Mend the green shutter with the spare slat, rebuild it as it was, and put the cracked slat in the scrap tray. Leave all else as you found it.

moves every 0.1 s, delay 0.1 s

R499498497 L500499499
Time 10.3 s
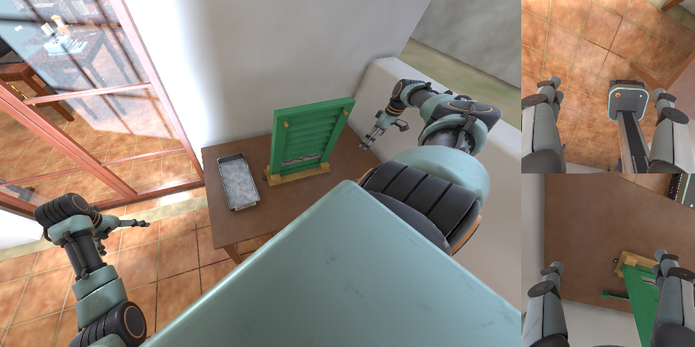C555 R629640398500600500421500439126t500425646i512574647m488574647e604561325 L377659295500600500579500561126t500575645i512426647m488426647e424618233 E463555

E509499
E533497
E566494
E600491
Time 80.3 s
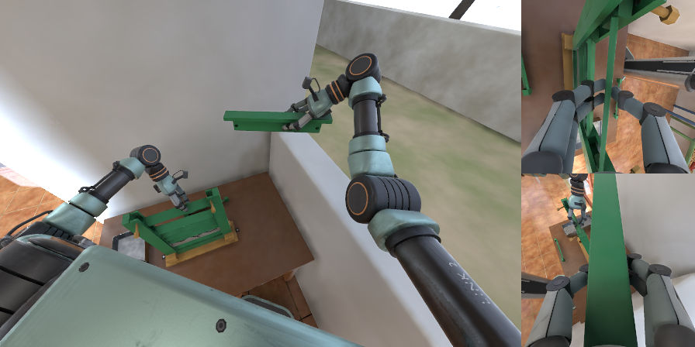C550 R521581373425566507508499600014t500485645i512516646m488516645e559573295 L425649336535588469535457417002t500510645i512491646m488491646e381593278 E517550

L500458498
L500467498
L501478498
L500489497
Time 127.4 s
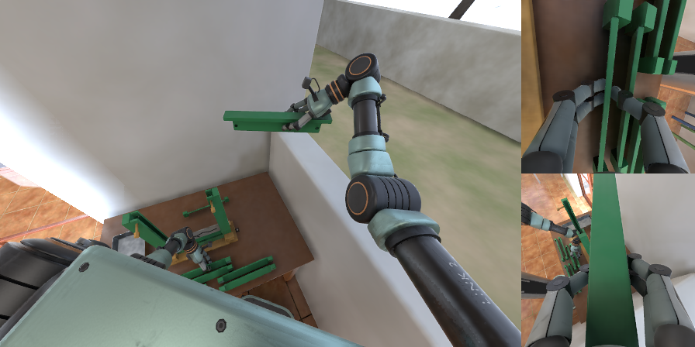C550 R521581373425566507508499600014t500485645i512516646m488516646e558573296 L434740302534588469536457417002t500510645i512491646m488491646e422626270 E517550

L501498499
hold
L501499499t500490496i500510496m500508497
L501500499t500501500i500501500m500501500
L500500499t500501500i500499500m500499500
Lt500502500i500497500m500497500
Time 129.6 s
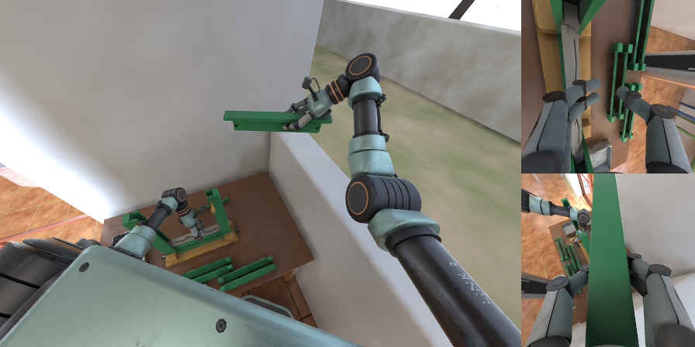C550 R521581373425566507508499600014t500485645i512516646m488516646e558573295 L428701329530589465533456417024t500521646i512480647m488480647e409619275 E517550

L490518522502497498500
L496522509502498498500
L501523495
L504520488
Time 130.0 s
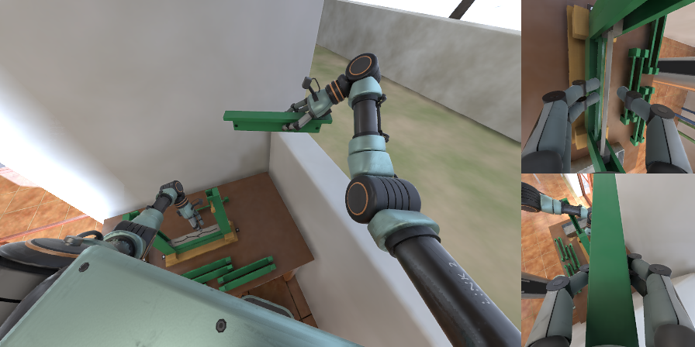C550 R521581373426566507508499600014t500485645i512516646m488516646e558573295 L424707340535588468534456417024t500521646i512480647m488480647e415615290 E517550

L504514489
L502507493
hold
hold
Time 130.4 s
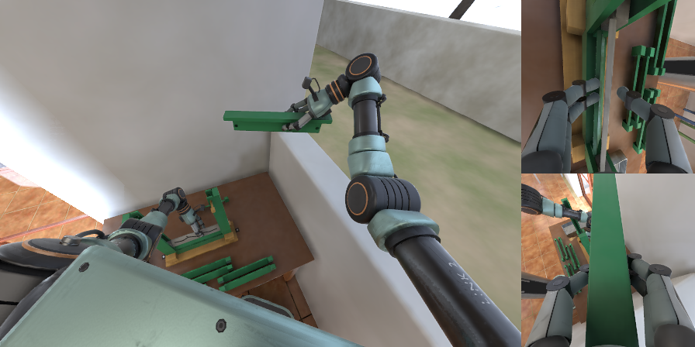C550 R521581373425566507508499600014t500485645i512516646m488516646e558573295 L425714337535588468534457417024t500521646i512480647m488480647e418616291 E517550

hold
Lt500497500i500503500m500503500
Lt500495500i500505500m500505500
Lt500495500i500505500m500505500
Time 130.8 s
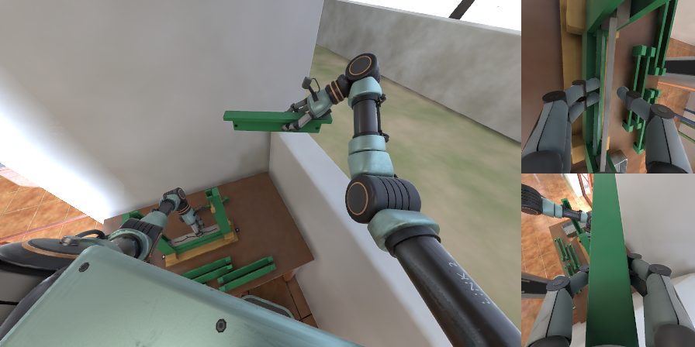C550 R521581373425566507508499600014t500485645i512516646m488516646e558573295 L425715336535588469534457417023t500521646i512481647m488480647e418616291 E517550

Lt500495500i500505500m500505500
Lt500495500i500505500m500505500
Lt500495500i500505500m500505500
Lt500495500i500505500m500505500
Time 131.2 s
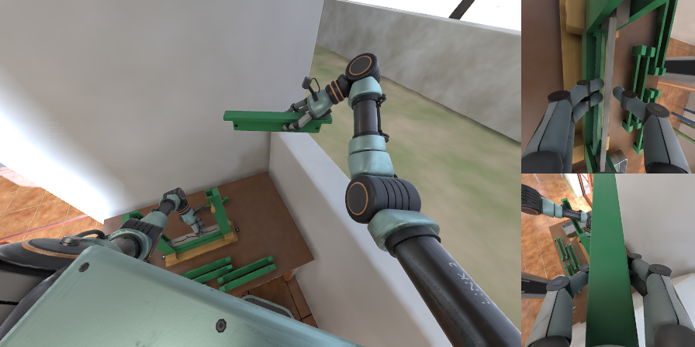C550 R521581373425566507508499600014t500485645i512516646m488516646e558573295 L425715336535588469534457417011t500515646i512487647m488486647e418616291 E517550

Lt500495500i500505500m500505500
Lt500500499i500501500m500503500
Lt500492496i500506497m500506497
Lt500484492i500512494m500511494
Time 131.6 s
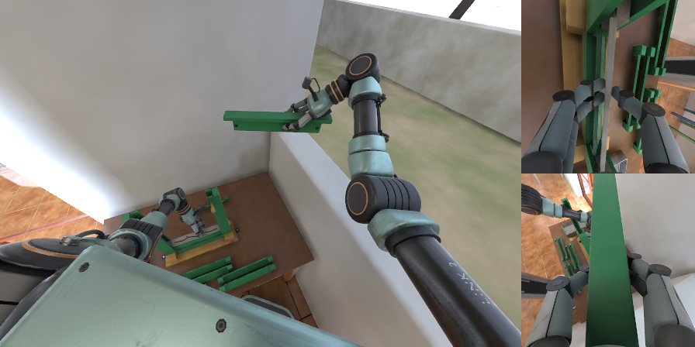C550 R521581373425566507508499600014t500485645i512516646m488516646e558573295 L425714336535588469534457417005t500512646i512490647m488490647e418616291 E517550

Lt500477488i500517492m500517492
Lm500516492
Ri500483493m500485494 L501492499
L501483499
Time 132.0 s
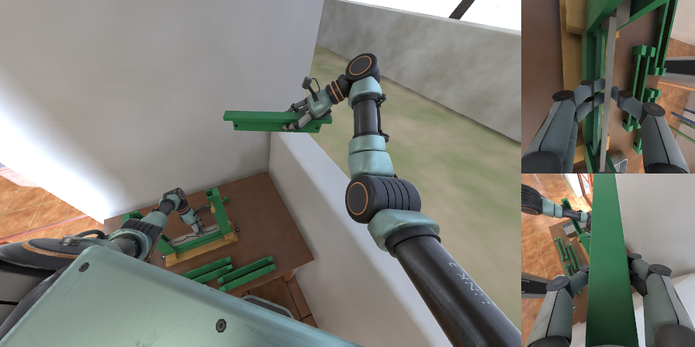C550 R521581373425566507508499600014t500485645i512516646m488516646e558573295 L425714336535588468534457417002t500510645i512491646m488491646e418616291 E517550

L500470499
L500458498
L500450498
L500446499
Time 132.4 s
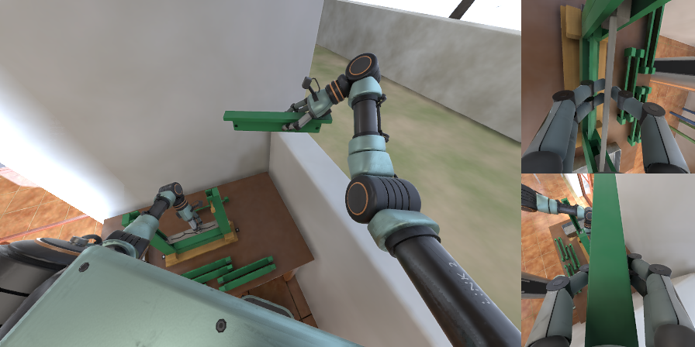C550 R521581373425566507508499600014t500485645i512516646m488516646e558573295 L425701336534589469535457416002t500510645i512491646m488491646e411617283 E517550

L500444499
L501444499
L501444499
L500444499
